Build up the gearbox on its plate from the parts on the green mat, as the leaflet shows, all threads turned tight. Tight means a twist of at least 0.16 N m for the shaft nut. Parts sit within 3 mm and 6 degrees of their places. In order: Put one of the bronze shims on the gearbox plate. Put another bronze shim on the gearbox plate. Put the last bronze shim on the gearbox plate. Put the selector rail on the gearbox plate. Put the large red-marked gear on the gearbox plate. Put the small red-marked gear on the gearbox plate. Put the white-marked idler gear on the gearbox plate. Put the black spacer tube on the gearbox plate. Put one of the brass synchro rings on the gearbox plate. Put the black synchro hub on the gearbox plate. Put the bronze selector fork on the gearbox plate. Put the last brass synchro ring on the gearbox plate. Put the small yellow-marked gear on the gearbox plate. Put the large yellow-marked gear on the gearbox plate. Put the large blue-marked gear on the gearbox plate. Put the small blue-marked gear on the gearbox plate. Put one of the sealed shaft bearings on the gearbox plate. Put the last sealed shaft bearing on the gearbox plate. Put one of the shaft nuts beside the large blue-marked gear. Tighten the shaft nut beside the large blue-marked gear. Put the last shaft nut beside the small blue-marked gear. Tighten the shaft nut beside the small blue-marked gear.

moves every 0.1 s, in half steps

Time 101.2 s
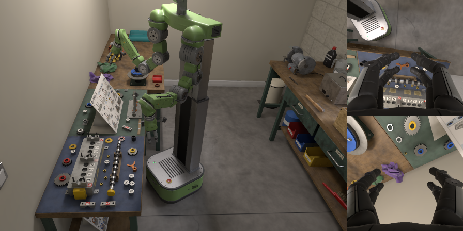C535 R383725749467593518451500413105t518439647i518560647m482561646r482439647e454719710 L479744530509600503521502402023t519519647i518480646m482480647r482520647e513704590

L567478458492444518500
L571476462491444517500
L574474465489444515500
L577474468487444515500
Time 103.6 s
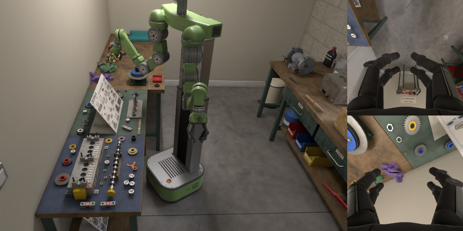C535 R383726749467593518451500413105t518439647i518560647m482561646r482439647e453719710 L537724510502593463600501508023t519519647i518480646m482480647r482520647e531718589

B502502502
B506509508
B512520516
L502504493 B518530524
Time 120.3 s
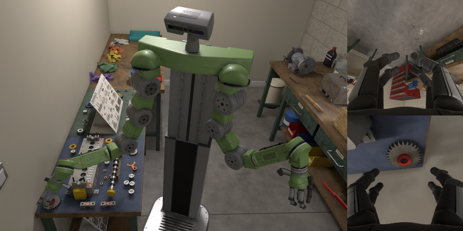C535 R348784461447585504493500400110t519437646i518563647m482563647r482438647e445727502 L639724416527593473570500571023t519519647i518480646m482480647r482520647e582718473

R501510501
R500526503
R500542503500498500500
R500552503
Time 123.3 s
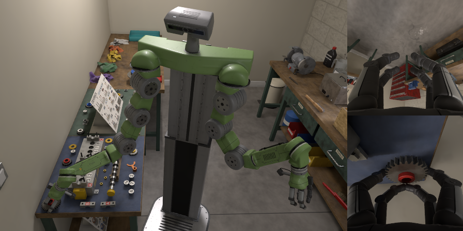C535 R348798461447585503494500400082t518454646i518552646m482505639r482496639e443727501 L639724416527593473570500571023t519519647i518480646m482480647r482520647e582718473

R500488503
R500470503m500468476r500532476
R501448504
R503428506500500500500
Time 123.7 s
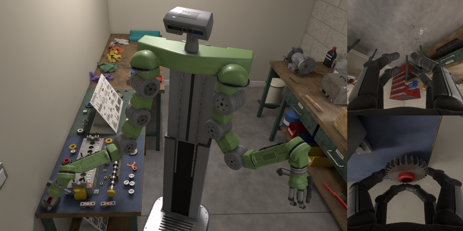C535 R348792462448585503494500400082t518454646i518552646m482505640r482496640e444727502 L639723416527593474570500571023t519519647i518480646m482480647r482520647e582718473

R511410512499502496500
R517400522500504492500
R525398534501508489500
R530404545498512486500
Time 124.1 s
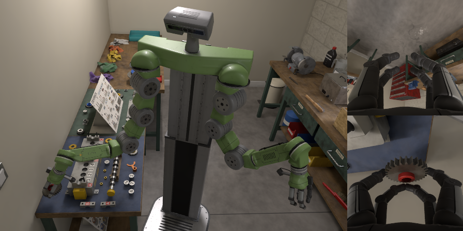C535 R353773467454589505490500400082t518454646i518552646m482505640r482496640e446727504 L639724416527593473570500571023t519519647i518480646m482480647r482520647e582718473

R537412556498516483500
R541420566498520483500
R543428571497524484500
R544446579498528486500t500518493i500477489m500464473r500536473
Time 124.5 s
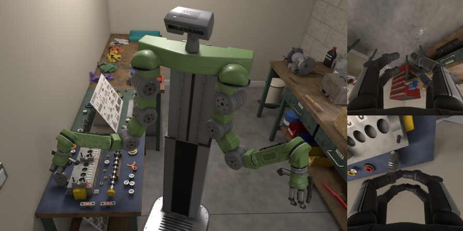C535 R362757481465593508476499403000t518491637i518501633m482505640r482496640e447726507 L639724416527593473570500571023t519519647i518480646m482480647r482520647e582718473

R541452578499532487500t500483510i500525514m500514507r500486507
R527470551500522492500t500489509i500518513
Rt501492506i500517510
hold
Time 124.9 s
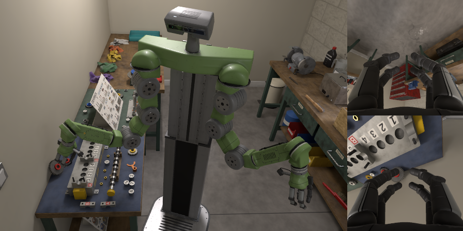C535 R367752489470595511464500407021t518481647i518518646m482517646r482483646e449725510 L639724416527593473570500571023t519519647i518480646m482480647r482520647e582718473

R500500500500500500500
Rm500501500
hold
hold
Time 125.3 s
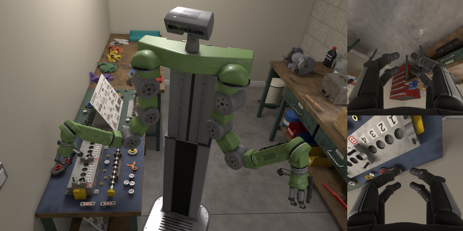C535 R367752489470595511464500407021t519482647i518518647m482518647r482482647e449726510 L639724416527593474570500571023t519519647i518480646m482480647r482520647e582718473

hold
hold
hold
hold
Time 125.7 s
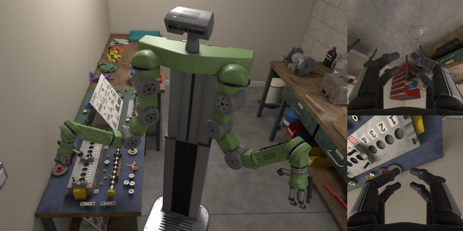C535 R367752489470595511464500407021t519482647i518518647m482519647r482482647e449725510 L639724416527593473570500571023t519519647i518480646m482480647r482520647e582718473

R498500504
R489510515499498496500t500494500i500506500m500505500r500494500
R479522527496498490500t500489500i500511500m500511500r500488500
R465536542495498486500t500487500i500513500m500513500r500487500
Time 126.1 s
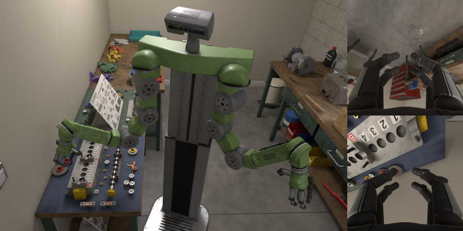C535 R363755493475596509465500406035t519474647i518525647m482525647r482475647e447725510 L639724416526593474570500571023t519519647i518480646m482480647r482520647e582718473

R456548553494496481500
R450554558492494480500r500495500
R449556560491494478500
R450558561491494478500
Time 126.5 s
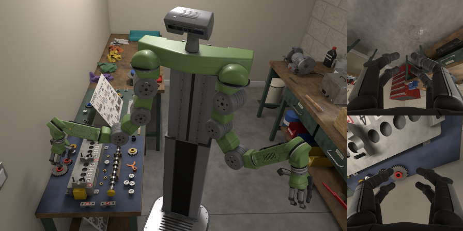C535 R353767505491600503469500405048t519468647i518532647m482532647r482468647e435723513 L639724416526593473570500571023t519519647i518480646m482480647r482520647e582718473

R453558559494496481500
R462562545495496486500
R473564533498498491500
R485556522499500496500
